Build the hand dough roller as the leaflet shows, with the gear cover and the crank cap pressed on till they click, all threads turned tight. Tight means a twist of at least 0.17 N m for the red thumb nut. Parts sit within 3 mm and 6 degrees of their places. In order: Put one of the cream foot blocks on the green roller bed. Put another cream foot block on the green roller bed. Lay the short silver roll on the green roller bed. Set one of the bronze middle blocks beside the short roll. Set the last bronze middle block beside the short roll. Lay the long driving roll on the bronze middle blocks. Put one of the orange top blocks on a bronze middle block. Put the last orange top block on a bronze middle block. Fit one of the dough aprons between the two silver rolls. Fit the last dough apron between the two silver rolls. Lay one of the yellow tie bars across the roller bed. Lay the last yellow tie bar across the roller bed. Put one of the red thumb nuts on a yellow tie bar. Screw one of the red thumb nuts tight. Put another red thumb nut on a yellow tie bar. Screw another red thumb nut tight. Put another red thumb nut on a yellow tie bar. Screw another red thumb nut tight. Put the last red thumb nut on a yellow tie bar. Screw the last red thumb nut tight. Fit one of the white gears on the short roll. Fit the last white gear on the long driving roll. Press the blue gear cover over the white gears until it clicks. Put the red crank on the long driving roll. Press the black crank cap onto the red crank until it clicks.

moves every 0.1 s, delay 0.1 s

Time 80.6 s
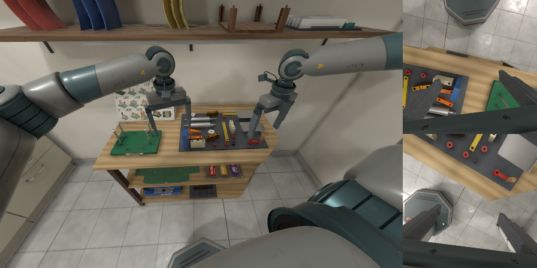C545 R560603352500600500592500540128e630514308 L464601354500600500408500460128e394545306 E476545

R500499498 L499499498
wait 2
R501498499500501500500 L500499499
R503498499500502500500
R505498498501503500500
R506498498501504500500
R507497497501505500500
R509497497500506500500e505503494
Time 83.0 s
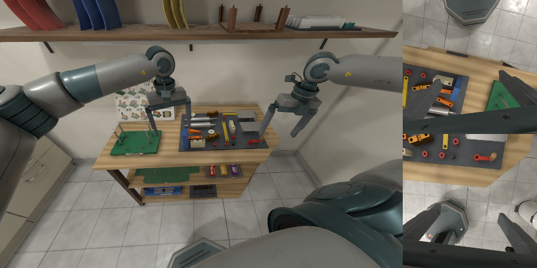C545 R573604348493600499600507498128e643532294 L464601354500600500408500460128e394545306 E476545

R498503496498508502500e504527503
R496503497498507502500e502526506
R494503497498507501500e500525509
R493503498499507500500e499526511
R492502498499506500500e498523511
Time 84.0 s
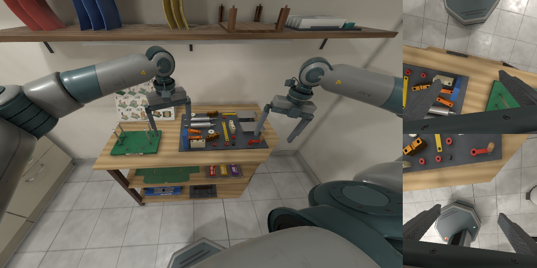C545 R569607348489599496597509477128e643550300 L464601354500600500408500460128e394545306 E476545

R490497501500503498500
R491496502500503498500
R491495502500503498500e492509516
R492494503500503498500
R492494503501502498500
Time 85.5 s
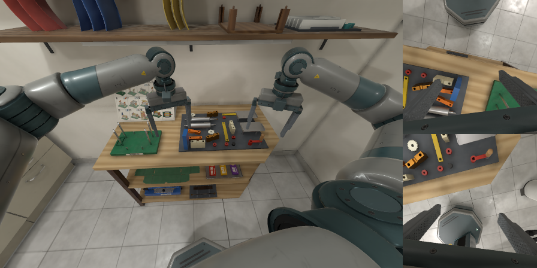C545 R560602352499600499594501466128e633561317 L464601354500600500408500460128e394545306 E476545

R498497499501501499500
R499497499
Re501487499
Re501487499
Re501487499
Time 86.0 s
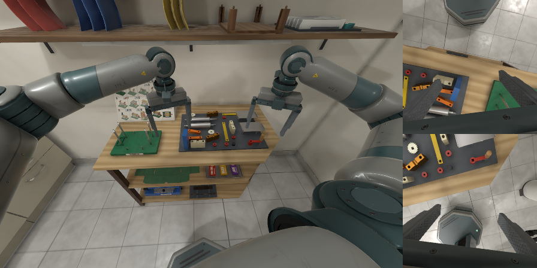C545 R560601353500600500594500465128e632562318 L464601354500600500408500460128e394545306 E476545

Re501487499
Re501487499
Re501487499
Re501487499
R499498498
R499498497
Re501487499
Re501487498
hold
Re503479496
Re501487498
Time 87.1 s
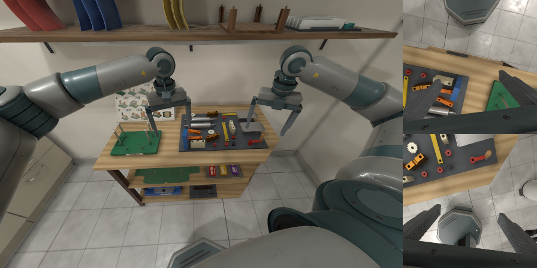C545 R560600352500600500594500465128e633559318 L464601354500600500408500460128e394545306 E476545

hold
hold
R499500498 L499500498
R499505498e499507502 L499505498e501507501
R499513498e499515502 L499513498e501515501
R499522499e499521501 L500523499e502523501
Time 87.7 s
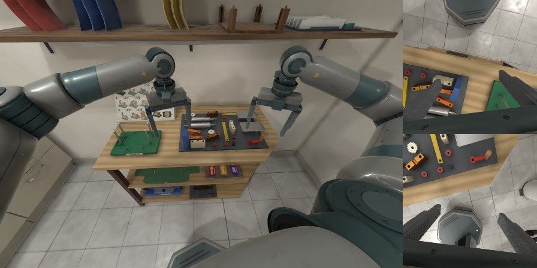C545 R560601352500600500594500465128e633558318 L464602354500600500408500460128e394545306 E476545

R499527499e500525500 L500528499e501528501
R500524499e500523501 L500525499e501525501
R500522498e499522501 L499522498e501523501
R500518498e499520501 L499518498e501520500
R499521498e499523502 L499521498e502523501
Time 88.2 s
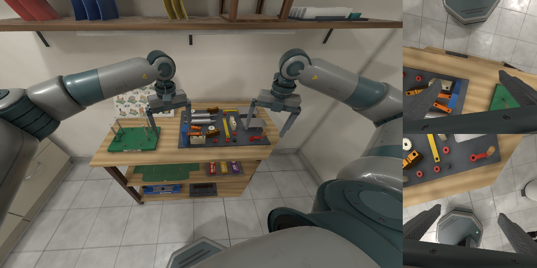C545 R560603352500600500594500465128e633558317 L464604354500600500408500460128e394546306 E476545

R499523499e499525502 L500523498e502526501
R500524499e499527502 L500524499e502527501
R500525499e499528502 L500525499e502527501
R500525498e499528502 L499526499e501527501
R499522498e499526502 L499523498e501525501
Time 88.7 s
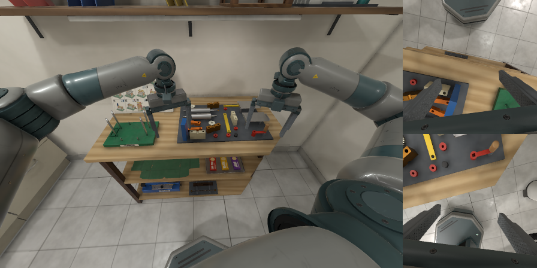C545 R560602352500600500594500465128e633557317 L464603354500600500408500460128e394545306 E476545

R499516499e498521503 L499516498e502520501
Re498515503 Le503512501
hold
hold
L500499499
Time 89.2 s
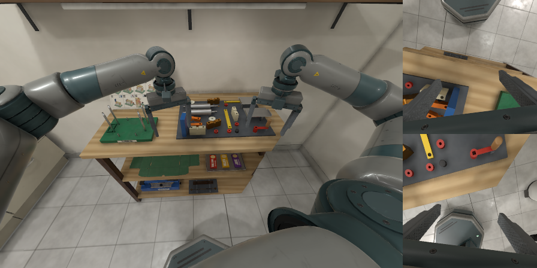C545 R560600352500600500594500465128e633558318 L464601353500600500408500460128e394545306 E476545

hold
hold
B501499499
B505495495
B512487488
R501500500 B521477481
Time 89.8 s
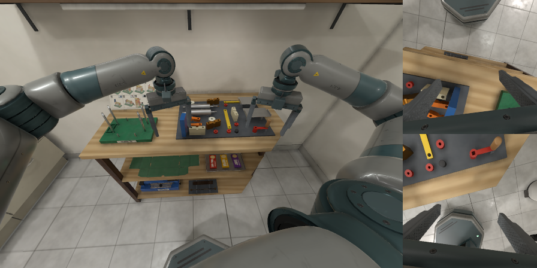C544 R560600353500600500594500465128e633558319 L464601354500600500408500460128e395545307 E476545

B528469474
B534462467
B539456462
B542452458
B544449456
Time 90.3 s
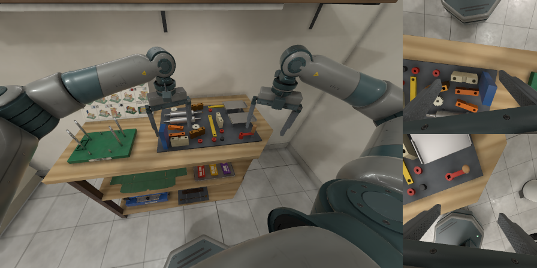C545 R560600353500600500594500465128e634558318 L464601354500600500408500460128e395545306 E476545

B545448455
B545449456
B542452458
B539456461
B535461466
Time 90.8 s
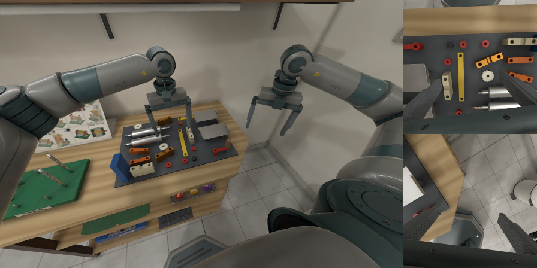C545 R560600352500600500594500465128e633558317 L464601353500600499408500460128e394545305 E476545

B529468471
B522475478
B515484486
B507493494
hold
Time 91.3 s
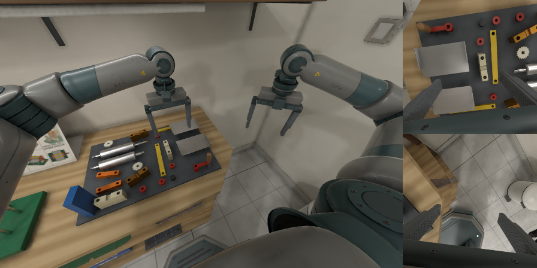C545 R559600352499600500594500465128e632558317 L464601353500600499408499460128e393545305 E476545

hold
hold
hold
hold
hold
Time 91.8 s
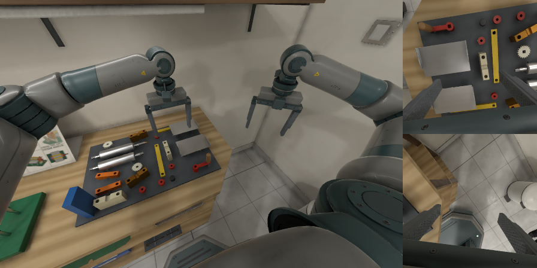C545 R560600353500600500594500465128e633558318 L464601354500600500408500460128e394545306 E476545

hold
E501500
E515500
E542500
E577499
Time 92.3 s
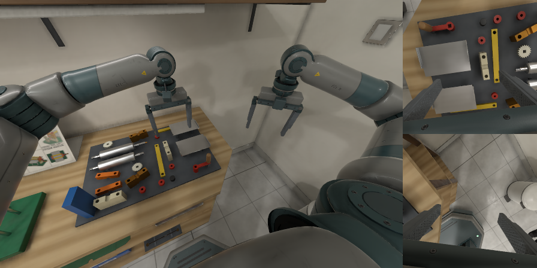C545 R561600352500600500593500464128e634558316 L465601354500600500408500461128e395545307 E477545

E609499
E631498
E637498
E627498
E603499
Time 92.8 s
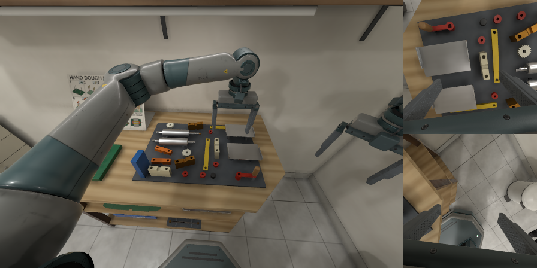C544 R615600300500600500562500422128e659558232 L533601350500600500401500514128e449545346 E508544

E567500
hold
hold
hold
hold
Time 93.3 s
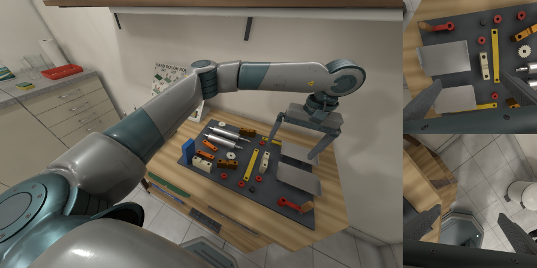C544 R632600251500600500530500404128e650558172 L575602328500600500413500548128e495545354 E529544

hold
hold
R499493500 L493507503500500500460
R499488499 L486516506500500500460
R499485500 L477529511500499500460
R498486500 L472535514500499499460
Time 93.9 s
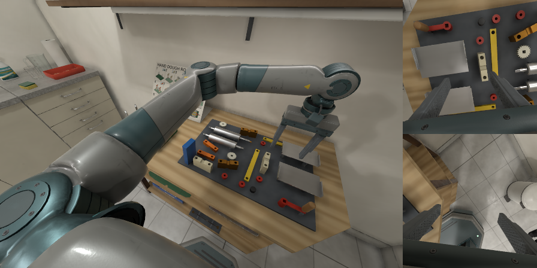C544 R633598251500600500529500404128e649558172 L573605329500600500413500549083e493547355 E529544

R498491500 L474532513500499499466
L481523510
L489512505
hold
hold
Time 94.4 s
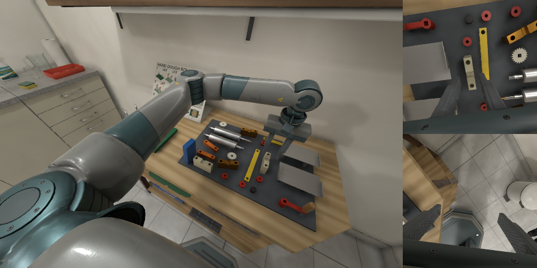C544 R633596250500600500529500404128e650558173 L565616333501600500412500548042e484554360 E529544

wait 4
L498498499
hold
hold
hold
L499507499500499500500
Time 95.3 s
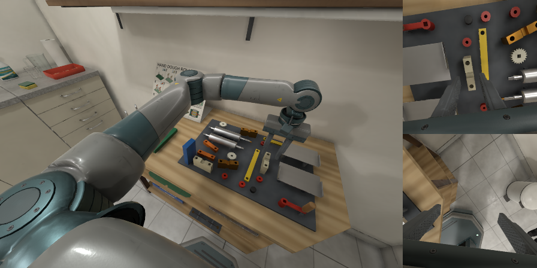C544 R633596250500600500529500404128e650558173 L564616333500600500412500548042e483555360 E529544

L499516500
L499524500
L499525500500499500500
L498523500
L498518499
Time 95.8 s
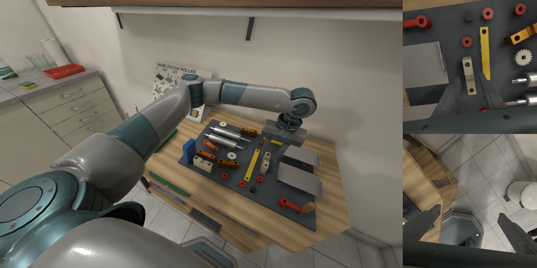C544 R633596250500600500529500404128e650558173 L565623333500600500412500547042e484559360 E529544

L499510500
hold
L499501499
hold
hold
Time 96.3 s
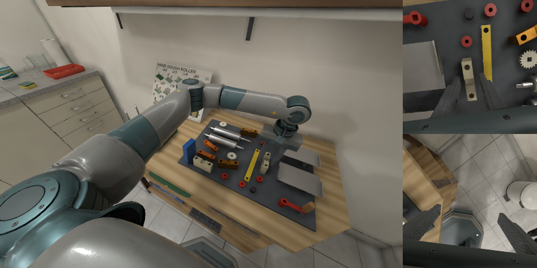C544 R633596250500600500529500404128e650558173 L565628333500600500411500546042e483562360 E529544

L498499500500500500460
L499499500500500500460
L499499500500500500463
hold
L499497500
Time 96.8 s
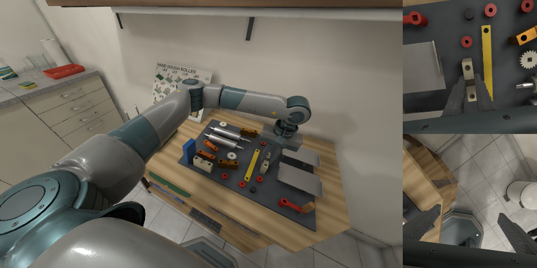C544 R633596250500600500529500404128e650558173 L564628333500600500411500546020e483562360 E529544

L499488500
L497476500
L491459502
R498498499 L481449505
L465450512
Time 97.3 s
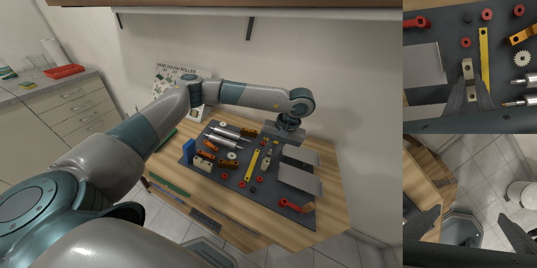C544 R633596250500600500529500404128e650558173 L563619334500600500411500547020e483558360 E529544

L448460518
L436471522
L430478524
L427481524500501501500
L427482525
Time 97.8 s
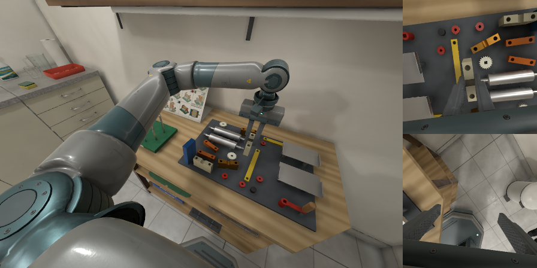C544 R633595250500600500529500404128e650558173 L540604342501600500412501547020e462549366 E529544

L427482525
L427483525e425495498
L427483525e427493493
L427483525
L427482525499501501500
